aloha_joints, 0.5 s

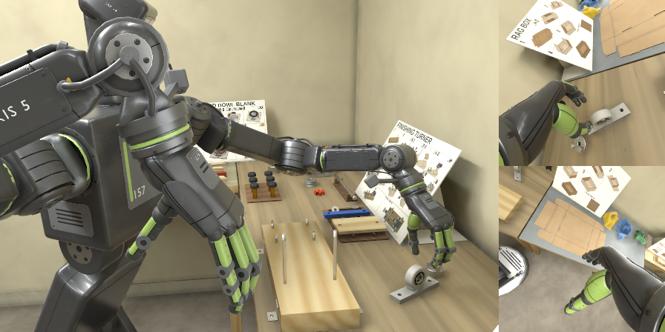R joints 123 69 -95 110 103 -96 26, 384 -309 1169, -34 -10 -94, 90 27 -35, 96, tips 15 -12 123, 21 106 124, 4 106 125, -13 107 122, -28 104 102. L joints 51 45 -42 77 70 -64 -18, 592 292 917, 1 1 -100, -83 57 0, 40, tips 15 -19 125, 24 -74 126, 6 -74 125, -10 -40 66, -21 -39 60. Torso joints 451. Base. Camera 629 -646 1407, -42 86 -29, 90 43 -5
[0.884, 0.786, -0.726, 1.351, 1.218, -1.126, -0.317, 0.42, 0.015, -0.019, 0.125, 0.024, -0.074, 0.126, 0.006, -0.074, 0.125, -0.010, -0.040, 0.066, -0.021, -0.039, 0.060, 2.153, 1.209, -1.651, 1.925, 1.806, -1.672, 0.451, 1.00, 0.015, -0.012, 0.123, 0.021, 0.106, 0.124, 0.004, 0.106, 0.125, -0.013, 0.107, 0.122, -0.028, 0.104, 0.102, 0.451, 0.000, 0.000, 0.000]

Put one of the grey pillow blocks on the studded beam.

[0.830, 0.826, -0.716, 1.443, 1.218, -1.112, -0.273, 0.42, 0.015, -0.019, 0.125, 0.024, -0.074, 0.126, 0.006, -0.074, 0.125, -0.010, -0.040, 0.067, -0.021, -0.039, 0.059, 2.153, 1.208, -1.652, 1.924, 1.805, -1.671, 0.450, 1.00, 0.015, -0.012, 0.123, 0.021, 0.106, 0.124, 0.004, 0.106, 0.125, -0.013, 0.107, 0.122, -0.028, 0.104, 0.102, 0.451, 0.000, 0.000, 0.000]
